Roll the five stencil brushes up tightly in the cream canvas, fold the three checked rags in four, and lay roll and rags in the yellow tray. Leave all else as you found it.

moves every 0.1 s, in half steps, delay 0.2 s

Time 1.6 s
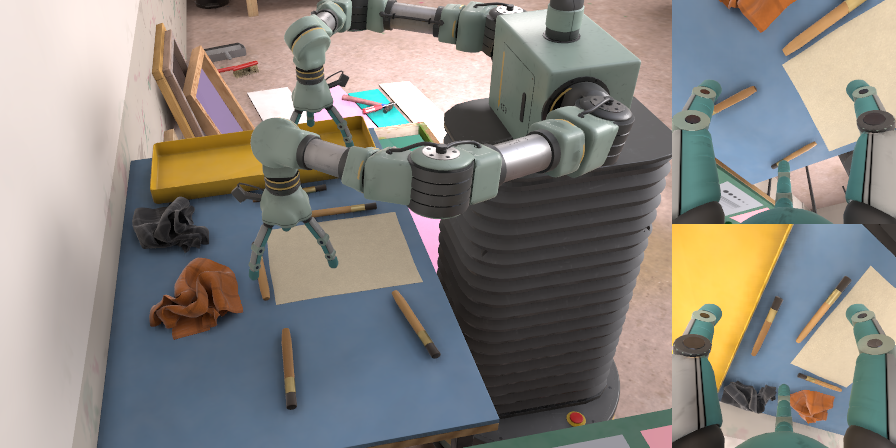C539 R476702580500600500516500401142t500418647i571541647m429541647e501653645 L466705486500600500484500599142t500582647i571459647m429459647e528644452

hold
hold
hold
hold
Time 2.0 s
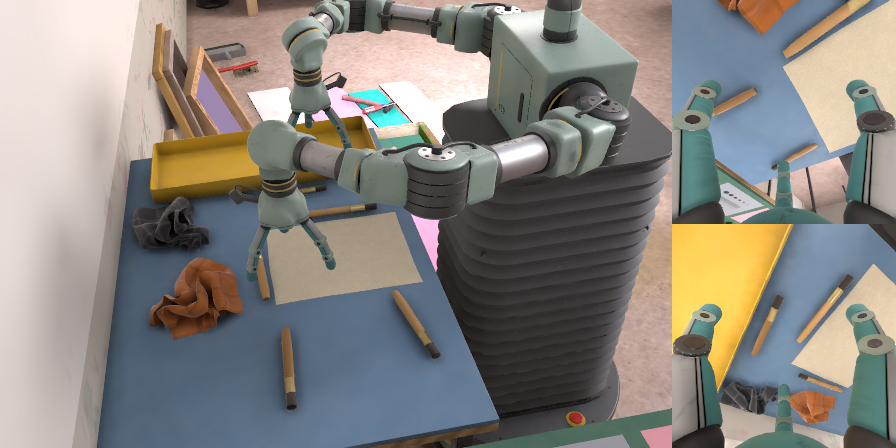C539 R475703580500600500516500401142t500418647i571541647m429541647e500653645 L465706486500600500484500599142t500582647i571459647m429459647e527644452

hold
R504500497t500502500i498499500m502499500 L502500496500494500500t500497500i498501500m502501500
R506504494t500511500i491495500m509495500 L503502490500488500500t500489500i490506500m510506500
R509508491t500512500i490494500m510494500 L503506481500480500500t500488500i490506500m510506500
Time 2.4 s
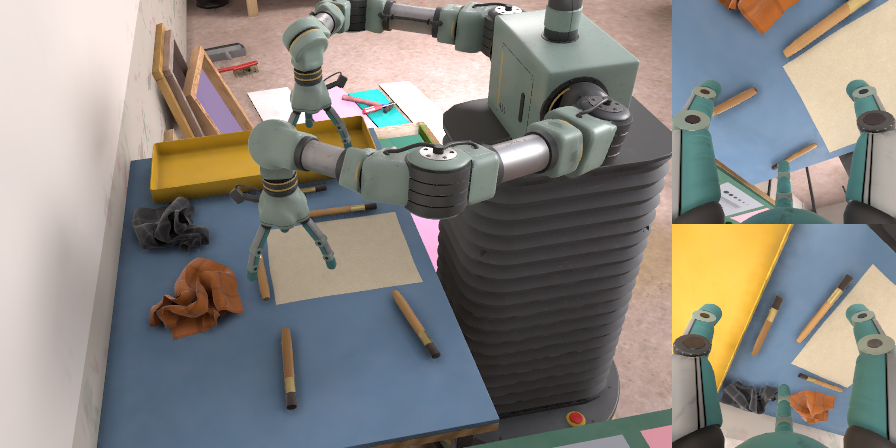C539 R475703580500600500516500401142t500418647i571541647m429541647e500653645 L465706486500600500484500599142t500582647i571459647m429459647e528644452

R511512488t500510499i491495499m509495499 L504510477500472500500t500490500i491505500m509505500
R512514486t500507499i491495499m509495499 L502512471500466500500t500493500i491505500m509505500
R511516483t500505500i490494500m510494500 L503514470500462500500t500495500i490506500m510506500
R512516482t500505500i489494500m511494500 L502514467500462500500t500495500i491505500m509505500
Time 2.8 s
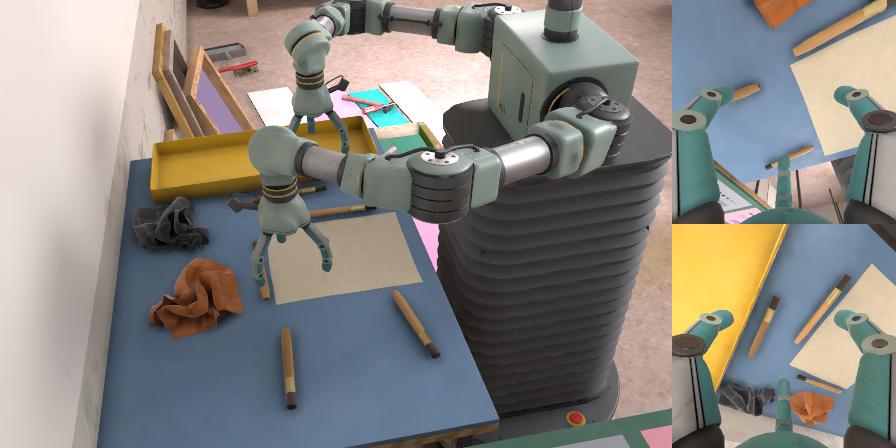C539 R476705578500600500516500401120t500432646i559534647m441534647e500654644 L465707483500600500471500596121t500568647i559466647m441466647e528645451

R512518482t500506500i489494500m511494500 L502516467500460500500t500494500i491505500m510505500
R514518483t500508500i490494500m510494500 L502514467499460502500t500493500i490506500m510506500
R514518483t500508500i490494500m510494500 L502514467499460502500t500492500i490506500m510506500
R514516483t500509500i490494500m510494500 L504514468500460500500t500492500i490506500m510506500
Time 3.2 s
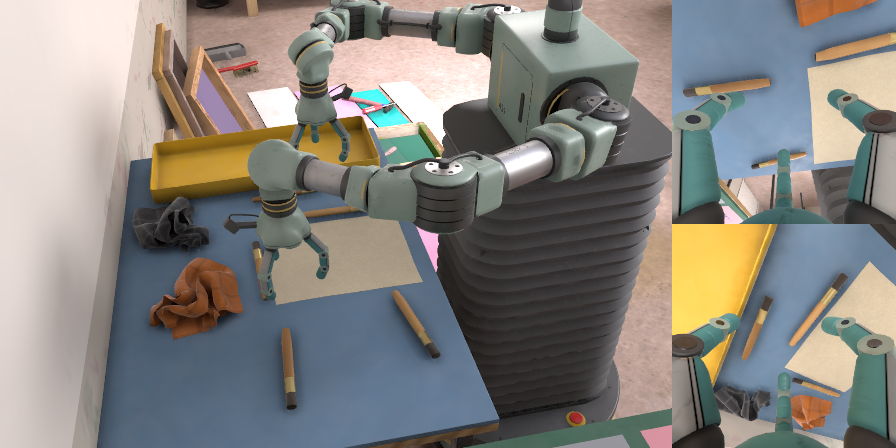C539 R478708575500600500516500401095t500439646i546527646m454527646e499657642 L465710477500600500448500586098t500561647i548472647m453472647e530648449

R511516483t500509500i490494500m510494500 L502514467500460500500t500492500i490506500m510506500
R511518483500502500500t500509500i491495500m505497500 L502514467500460500500t500492500i490506500m510506500
R513518484t500512500i496497500m504497500 L502514467500460500500t500491500i495503500m505503500
R514518483t500512500i497498500m504498500 L504516468500460500500t500488500i496502500m504502500
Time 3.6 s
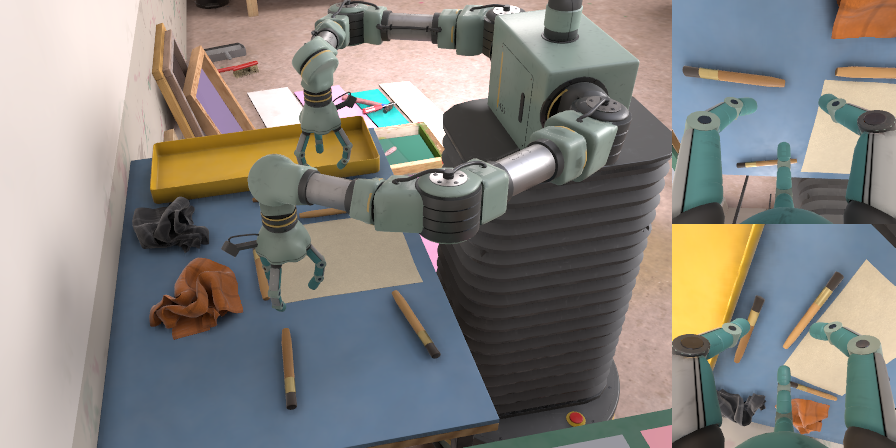C539 R479711572500600500516500401073t500449646i536521647m464521647e498659640 L465713472500600500431500572076t500552647i537479647m463479647e531650446

R514518483t500501500m502499500 L504516468500460500500t500488500
R513518484t500507498i487493496m513493496 L502514467499460502500t500493499i488507497m511506497
R513518484t500504500i499500500m501499500 L502514467500460500500i499501500m501500500
R511516483t500510498i491495497m510494497 L503514470500460500500t500498500m498499500
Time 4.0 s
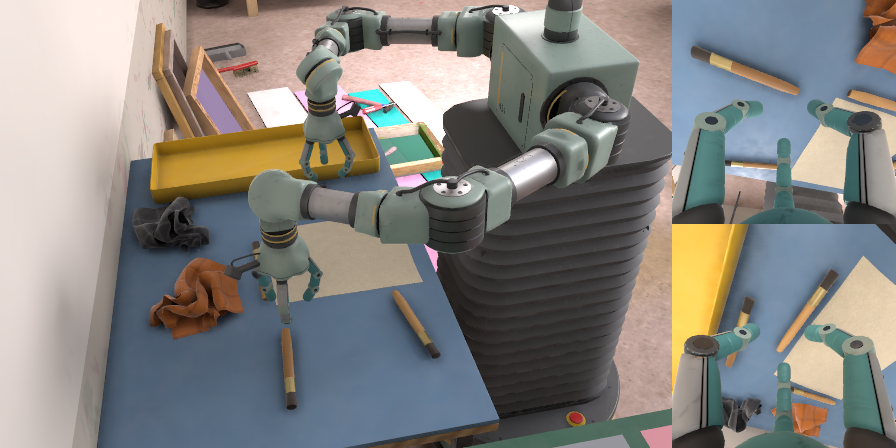C539 R482716569500600500515500401058t500460646i530517647m469518647e498662637 L465717465500600500414500550055t500537647i530482647m470482647e533653444

R512518482t500501501i506503502m495503502 L503514470500460500500t500499500
R513518484 L501514469500460500500
R513518484 L502514467498460499500i501499500
R513516484 L502514467498460499500
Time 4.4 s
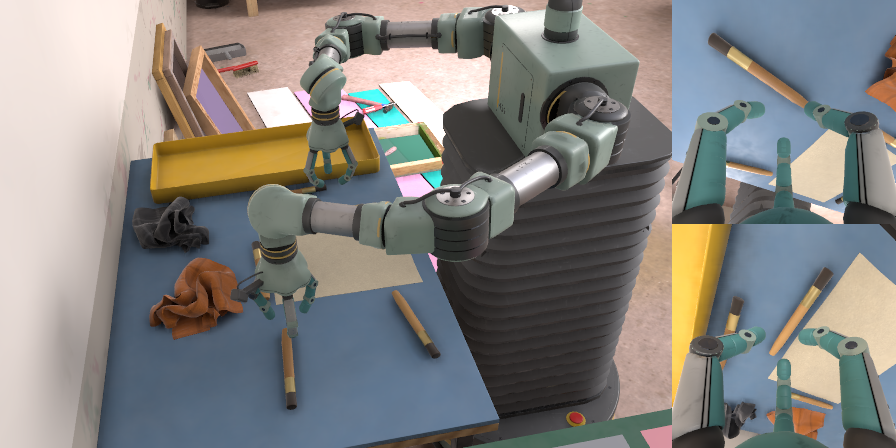C539 R483719565500600500515500401046t500467646i526515646m474515646e497665635 L465720459500600500404500527053t500535646i529483647m470483646e534655442

R513516484 L503514470499462502500
R512516486 L504512472499466502500
R509514487 L504510477500470500500
R508510490 L502506483500476500500
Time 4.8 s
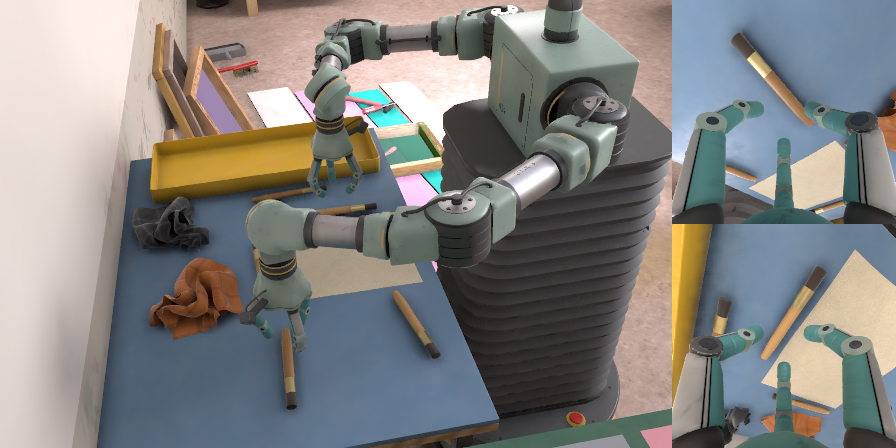C539 R485723562500600500515500401053t500465647i530517647m470517647e497668632 L465723453500600500400500503053t500535646i530483647m470482647e535658442

R506506494 L501504489500482500500
hold
L503498499
hold
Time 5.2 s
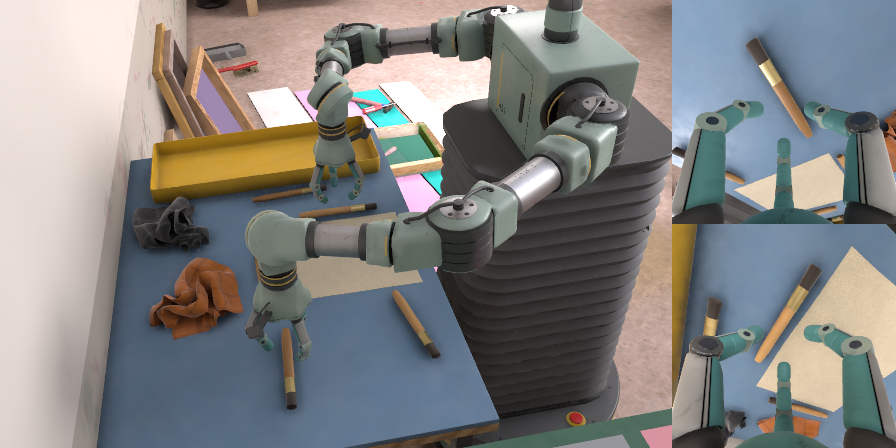C539 R486725560500600500515500401053t500465647i530517647m470517647e496670630 L465725450500600500401500488054t500535646i530483647m470482647e535659441

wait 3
R503496504 L503494504
L504492505
R504494502
R504496502
hold
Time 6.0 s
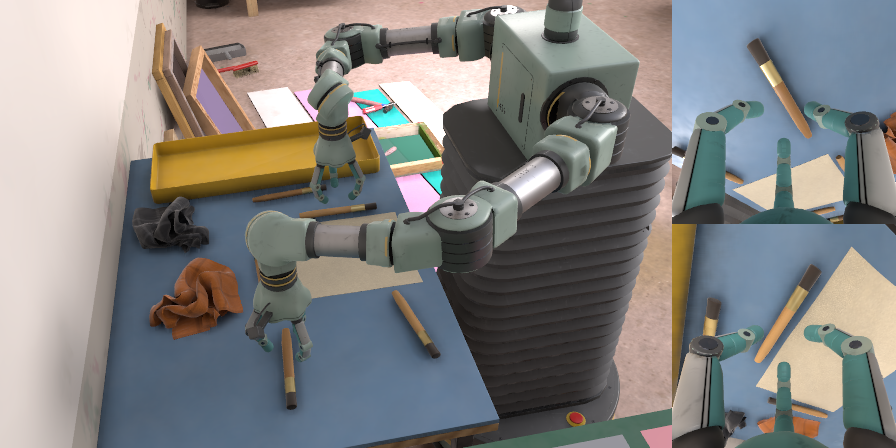C539 R487725561500600500515500401053t500465647i530517647m470517647e496670630 L465725449500600500401500488054t500535646i530483647m470482647e535659441

hold
R501508503t500502500i497499500m503499500 L502506501t500498500i498501500m502501500
R501518503t500504499i494497498m505497498 L502518501t500497499i494503498m505503499
R501532503t500513496i484491494m516491494 L504534502t500487496i482510493m517510494
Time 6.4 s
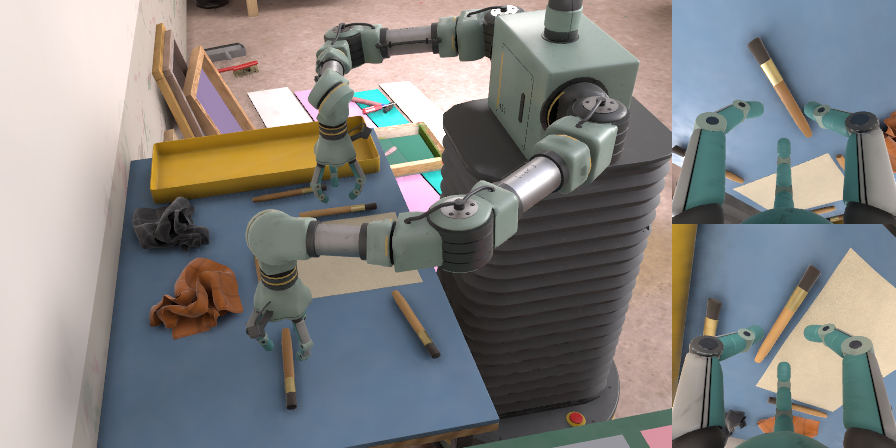C539 R487725561500600500515500401053t500465647i530517647m470517647e496670630 L465724450500600500401500488053t500535646i530483647m470482647e535659441

R502542501499502502500t500504499i495497498m505497498 L504542502t500496500i495503499m505503499
R502546501t500497502i504502502m496502502 L504546502t500489497i488507495m513508495
R502544501 L502542501499500502500t500506502i509495503m492495503
R501534503t500497501 L501536503i509495503
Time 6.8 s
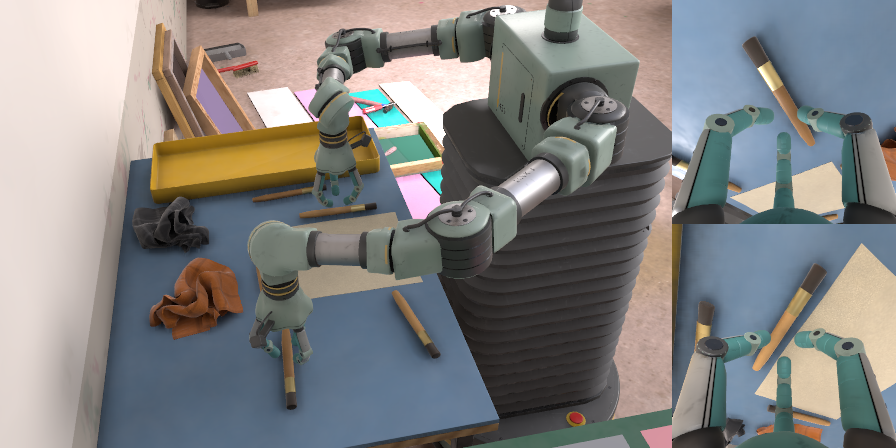C539 R487730561500600500515500401031t500474644i519511643m481511643e497673630 L465730449500600500401500488031t500526644i518489643m481489643e535662441

R503526504 L501526503
Ri501501500 L503514504
R502504501
hold
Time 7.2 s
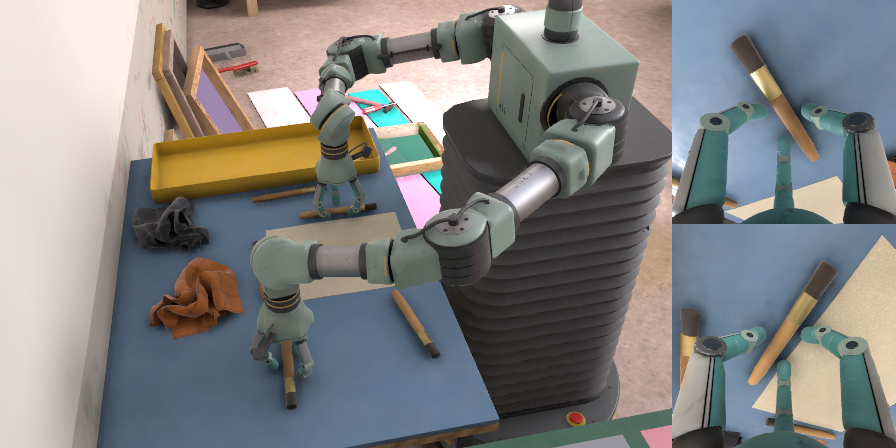C539 R487737561500600500514500401046t500469647i527515647m473516647e498678630 L465737449500600500401500488046t500531646i526485646m474484646e535667442

R502498501
hold
Rt500504500i497498500m504498500 Lt500497500i497502500m503502500
Rt500505500i496497500 Lt500496500i496502500m504502500
Rm504497500 Lt500496500i496502500m504503500
Rt500505500i496498500m504497500 Lt500496500i496502500m504503500
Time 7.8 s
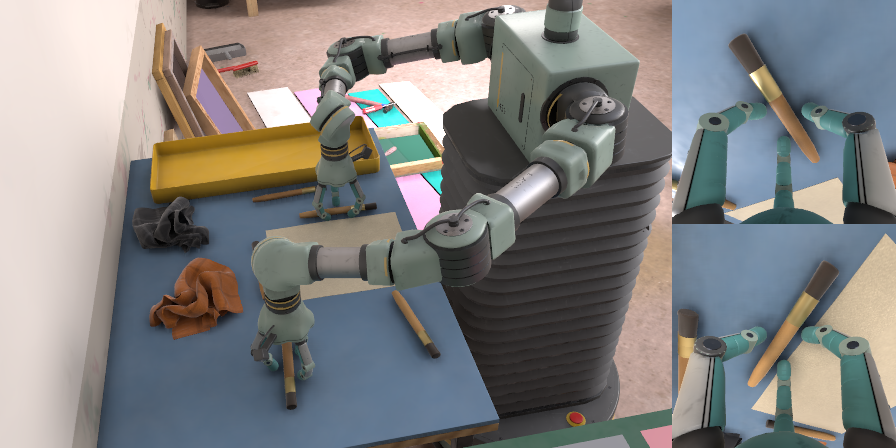C539 R487738561500600500514500401045t500470646i527516647m473515647e498678630 L465738450500600500401500488046t500531646i526485646m473484646e535667442

Rt500505500i496498500m504497500 Lt500496500i496502500m504502500
Rt500505500i496498500m505498500 Lt500496500i496502500m504502500
Rt500505500i496498500m505498500 Lt500496500i496502500m504502500
Rt500505500i496498500m505498500 Lt500496500i496503500m504502500
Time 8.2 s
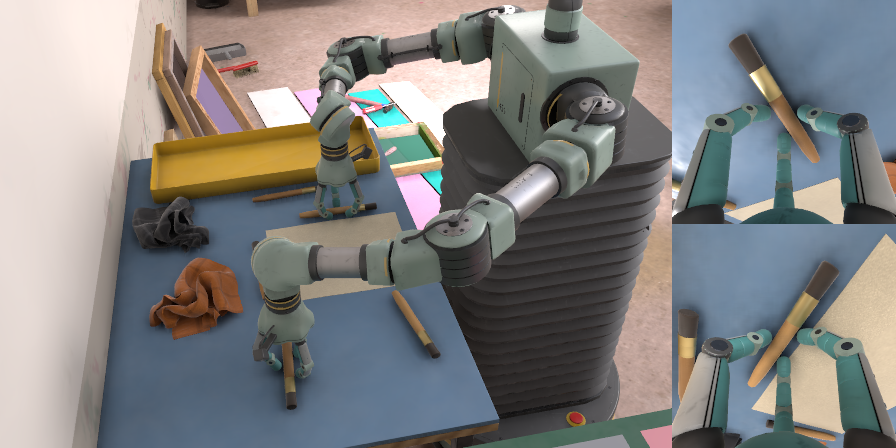C539 R487738561500600500514500401033t500476646i522513647m479512647e498678630 L465738450500600500401500488034t500526646i522487646m478488646e535667442

Rt500502500i496497500m505497500 Lt500496500i496503500m504502500
Rt500499500i496497500m505496500 Lt500496500i496503500m504503500
Ri495497500m505496500 Lt500501500i496503500m504503500
Ri495497499m505496499 Li496503500m504503500
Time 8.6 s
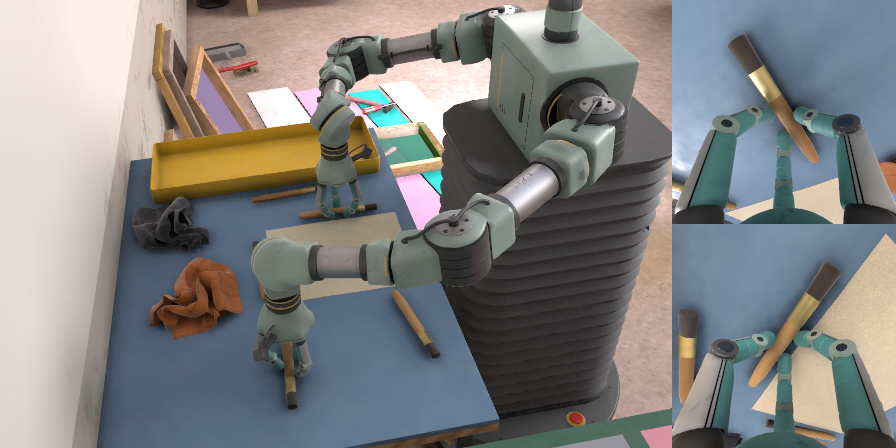C539 R487738561500600500514500401024t500480647i518511647m484511647e498678630 L465738450500600500401500488025t500521646i517490647m483489647e535667442

Ri495496499m506496499 Li495503500m505504500
Ri495496499m506496499 Li495503500m505504500
Ri496497500m505496499 Li495503500m505504500
Ri496497500m505495499 Li494504499m506504499
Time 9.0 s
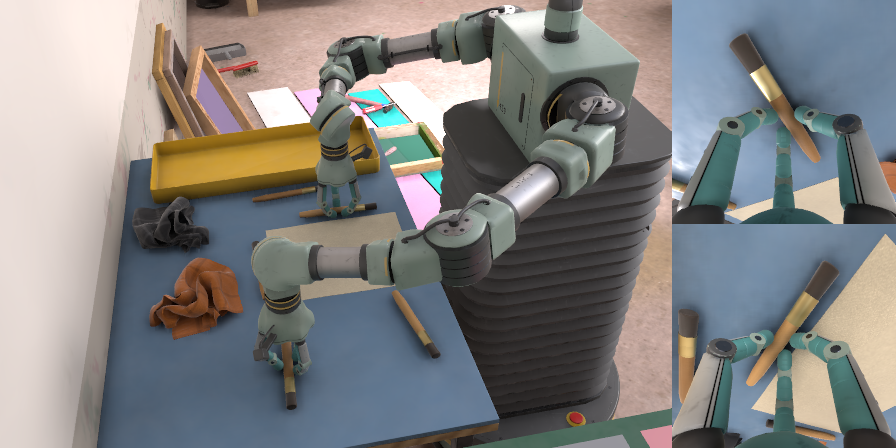C539 R487738561500600500514500401018t500477647i513508647m489508647e498678630 L465738450500600500401500488020t500523647i513492647m487492647e535667442

Ri495496500m505495499 Lt500499500i494504499m506504499
Ri495496499 Li494505499m506505499
Ri494496499m504496499 Lt500495499i496504497m505504497
Rt500506497i495496496m506495496 Lt500491496i492506493m509506493
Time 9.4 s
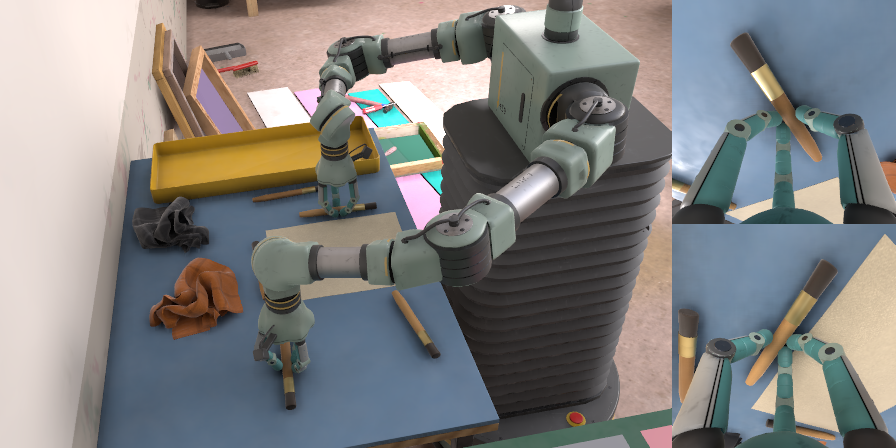C539 R487737561500600500514500401014t500476648i509506648m493506648e498678630 L465738450500600500401500488014t500524647i508494648m492494648e535667442

Rt500510496i491494493m510492493 Lt500487495i488508491m512508491
Rt500514495i488491491m514490490
Rt500513495i488492492
hold
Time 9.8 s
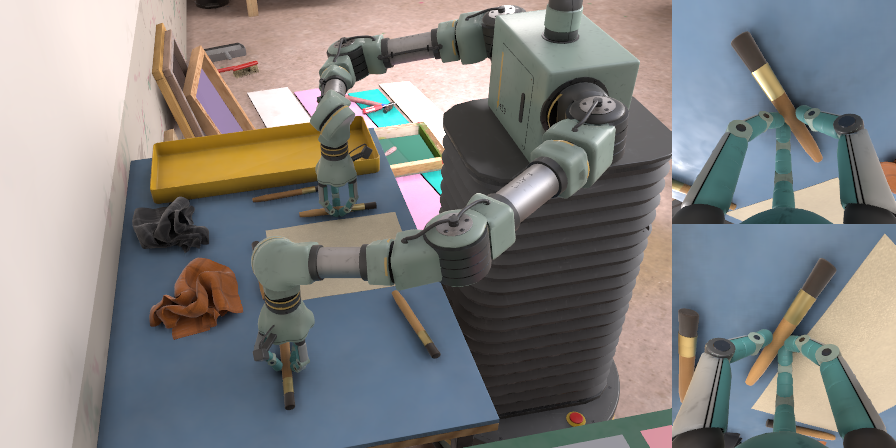C539 R487738561500600500514500401010t500476647i507505647m494505647e498678630 L465738450500600500401500488010t500524647i506496646m494496646e535667442

hold
R502488501t500511495i490493493m511492492 L502484501t500490496i490507494m510507494
R502474501500498500500t500511496i490494494m510492493 L504470502i491506494m509506494
R502456496500494500500t500510496i491494494 L509452505499500502500t500491496m508506494
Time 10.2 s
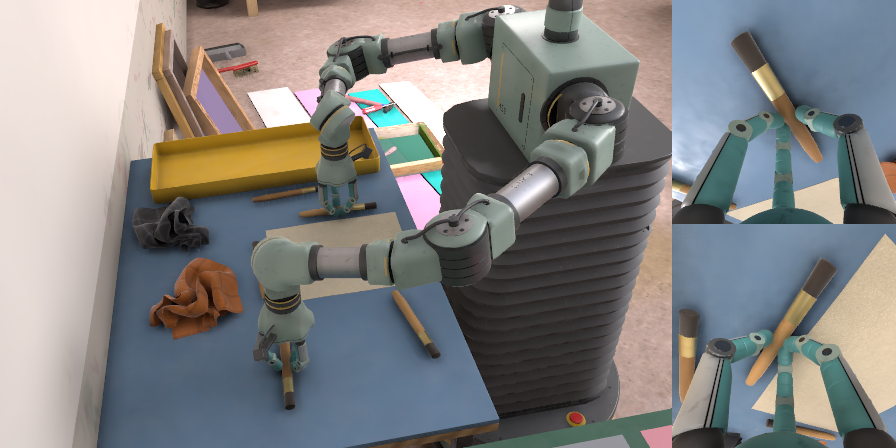C539 R487737561500600500514500401009t500477647i506505646m495505647e498678630 L465738450500600500401500488010t500524647i506496646m494496646e535667442

R505446491500486500500i491494495m509493494 L514444508500500504500i492505495
R505454482500476500500t500509497 L525450513498498508500m508506495
R505468475500466500500i492495495 L531464519499498511500t500491497m508505495
R505482471500462500500 L535476524498500512500i493505495
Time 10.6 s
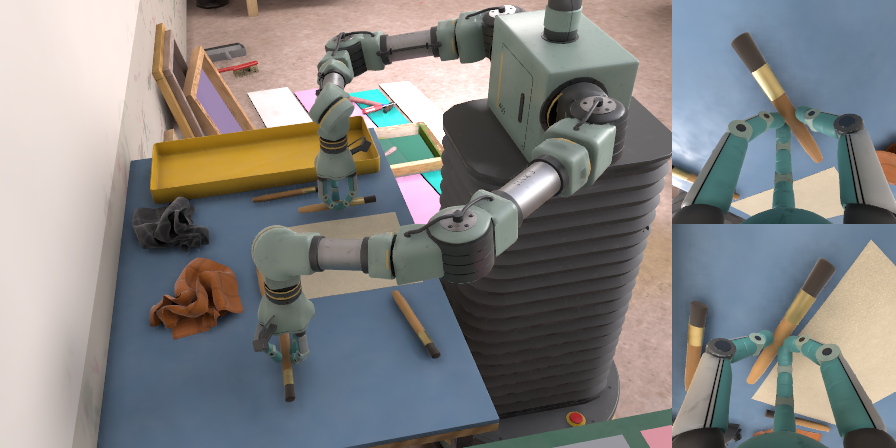C539 R487732560500600500518500402008t500478647i507505646m495504647e497674630 L466731450499600500401499488010t500524647i506496646m494496646e537663440

R503488470500460500500 L535482524499500513500t500492497
R505490471500460500500m508494495 L536482522498500512500i493505496
R505490471500458500500 L538484523498498512500
R505490471500458500500 L537482525498498512500m507505496e530510478
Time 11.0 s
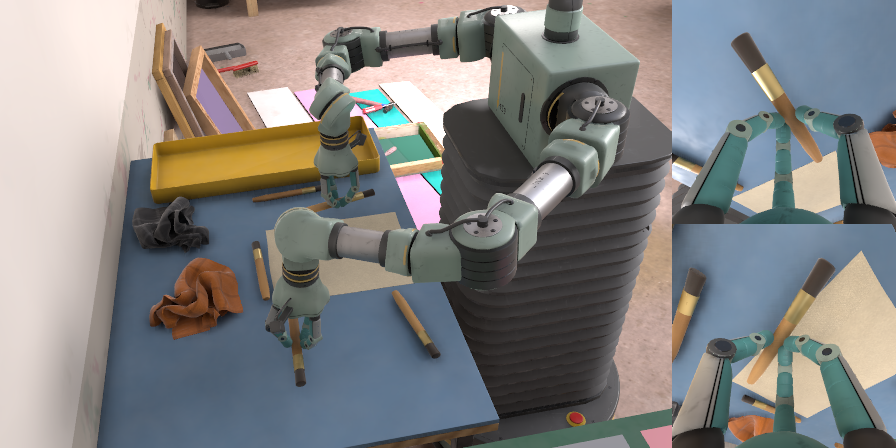C539 R487728555500600500539500408009t500478647i507505646m495504647e495670625 L471726453491600498401491488010t500524647i506495646m494495646e544661433

R505490471500460500500t500508497 L537484525499498513500
R505490471500460500500 L537484525499500513500m508503496
R505490471500460500500 L538484523498500512500t500502502i498499501m502499501
R504494477497466501500 L532486520499500511500t500500502
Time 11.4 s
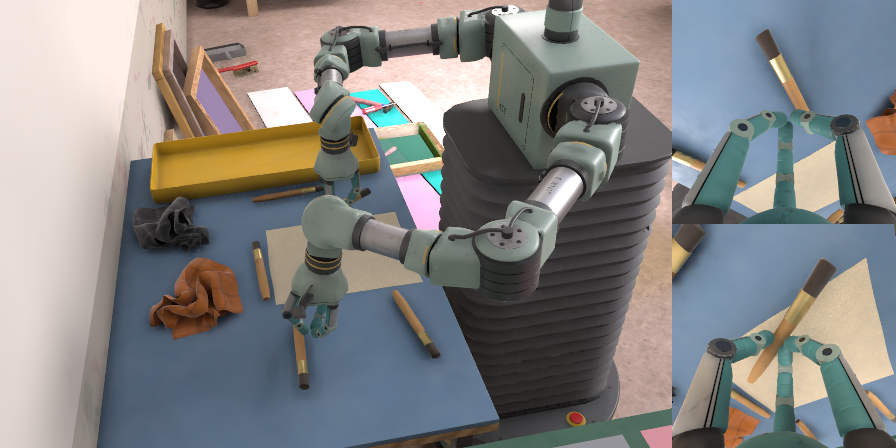C539 R488726549500600500561500421009t500478647i507505646m495505647e494667619 L477724457483599497402483487003t500517644i506499645m494499645e551662428

R505496487497480501500 Lt500499502i497499501m503499501
Lt500497501
R502496501500498500500 Lt500496500
L501498503t500495500
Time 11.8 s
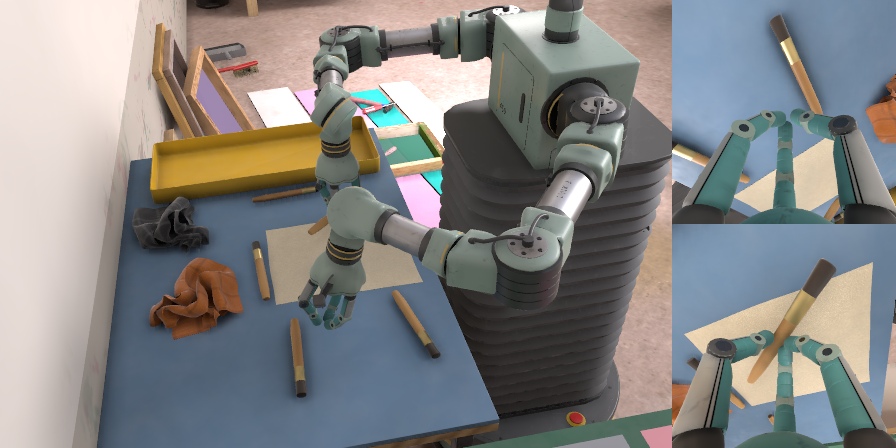C539 R488725545500600500576500435009t500478647i507505646m495505647e494665615 L482722460476597496404476487005t500517646i507498647m493498648e556663425

R501496503 Lt500495500
Lt500496500
R502498501500498500500t500510496i490493494m510492493 Lt500503500i506495498m494495498
R502498496500494500500t500511495i488492492m512491491 L499498502501500498500t500512500i513491498m487491498
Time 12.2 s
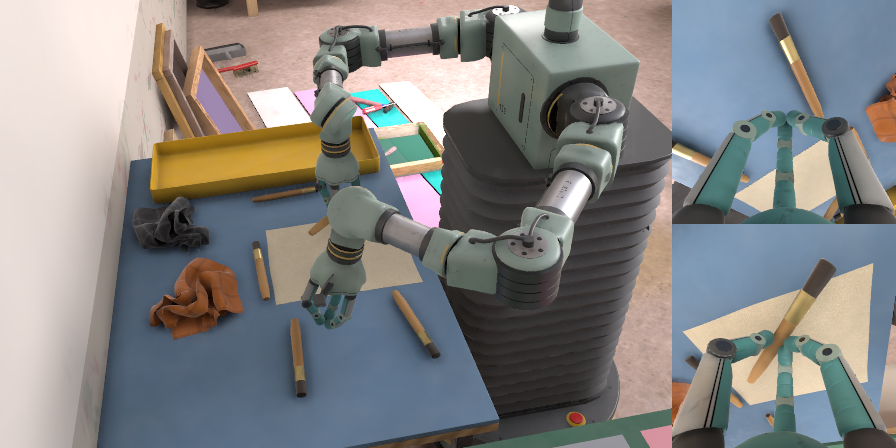C539 R488725544500600500577500436009t500478647i507505646m495505647e494664615 L482722460477597497404476487001t500511646i507498648m493498648e556663425

R503500490500486500500 L494498499500500496500t500520500i520488499m480488499
R504502484500478500500 L489500496501500494500t500520500i519489500m481489500
R504506480500470500500t500507498i494495496m507494496 L484500496499502493500
R505506475500464500500 L482502495500502491500
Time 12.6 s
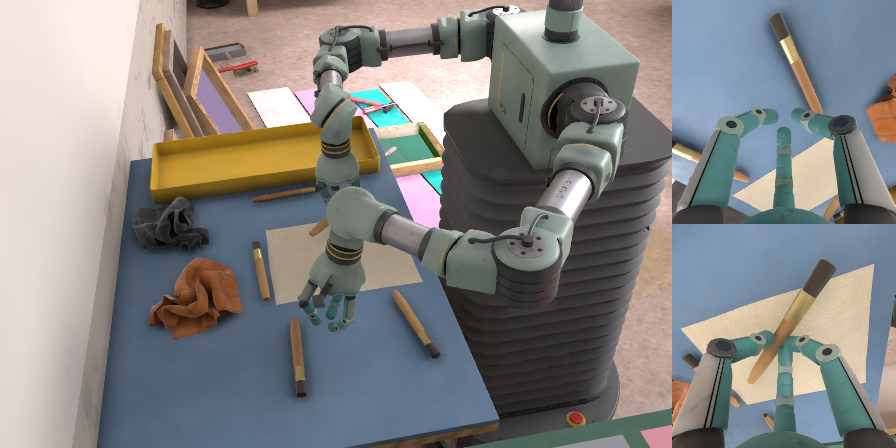C539 R488725544500600500579500439008t500478647i507505646m495505647e494664614 L482722460478597497404478486025t500522647i517490646m483490646e555663425

R504508472499462502500 L482502495501502489500
R505508471499460502500 L481504494501500489500
R505508471500460500500t500507497 L481504494501500489500
R505506471500458500500 L480504496501500489500
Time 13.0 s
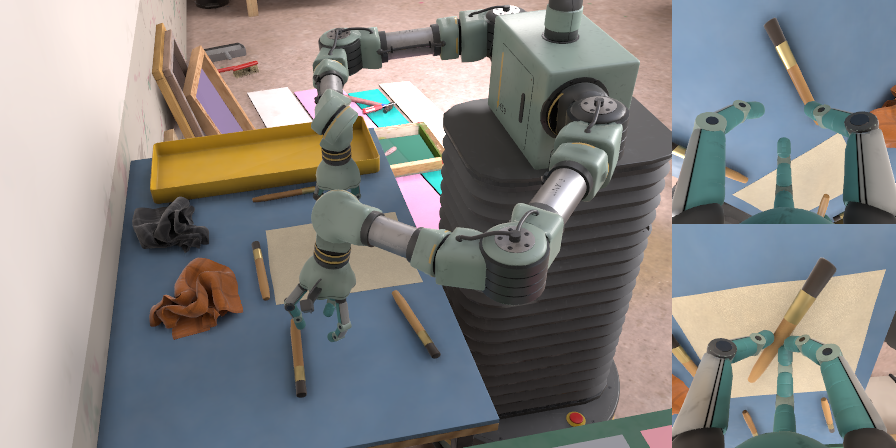C539 R488727539500600500590500456009t500478647i507505647m495505647e494664609 L479723459483599498402483487052t500535647i529483646m471483646e551662427

R505506471500458500500 L481502494501502489500
R505508471500458500500 L480502496501502489500
R505508471497460501500 L479502493501502489500
R505508471497460501500 L481504494500500488500
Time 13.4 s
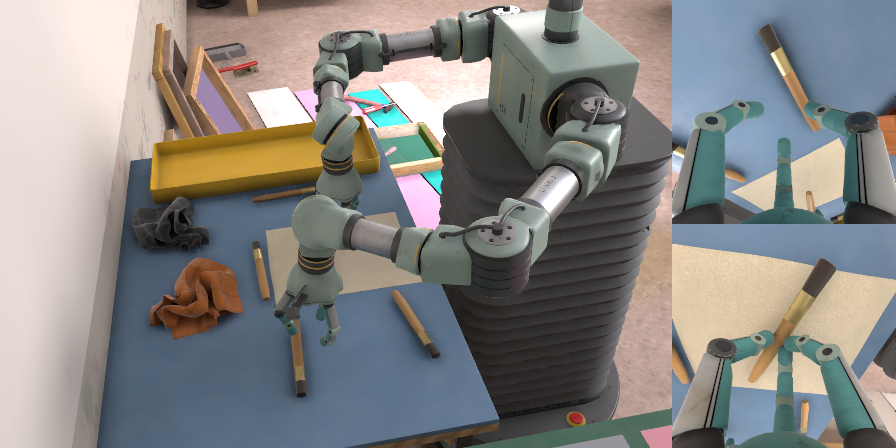C539 R489729533500600500598500481009t500478647i507505647m495505647e494663603 L475725458490600499401490487053t500535647i530483646m470483646e546662431

R505510473500462500500 L481506494501500489500
R504518480500468500500 L486512497500500491500
R503526486500478500500 L489516499
R504530493 L498520499
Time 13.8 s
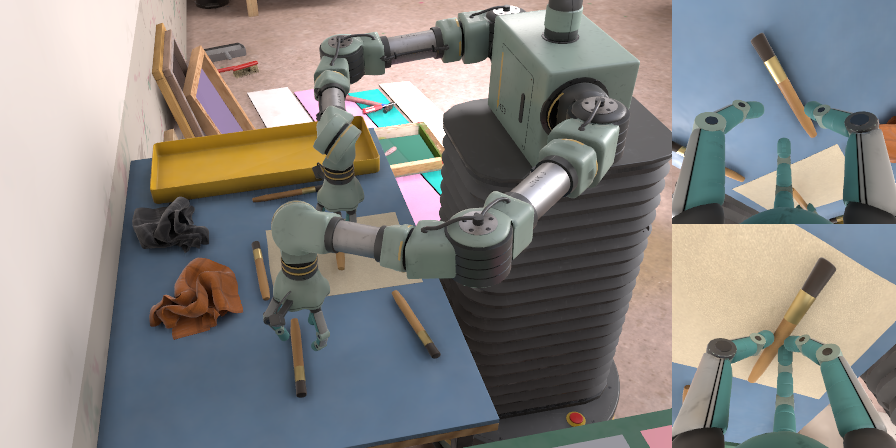C539 R489731528500600500600500506009t500478647i507505647m495505647e494663598 L471726456497600500401497488053t500535647i530483646m470483646e540661436

R504524497 L499516502
R502514501499498502500 L502508501500500500500
hold
Ri493495495m507494494
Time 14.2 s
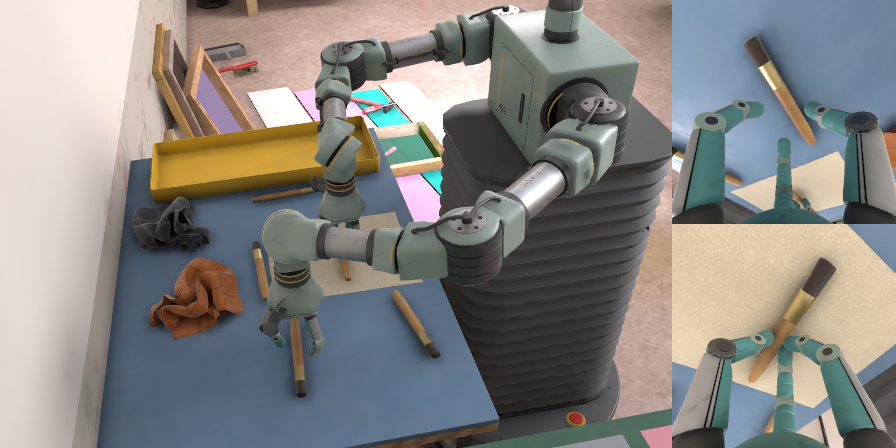C539 R490736525500600500599500516009t500478647i507505647m495505647e495665595 L470730455500600500401500488053t500535647i530483646m470483646e538663438

Rt500508497i491494495m509493494
Rt500509496i490494494m510493493
Rt500506498i493496497m507495496 L503498504t500499500i499500500m501500500
Rt500501500i499499499m502499499 L503500504t500495499i495503499m505503499
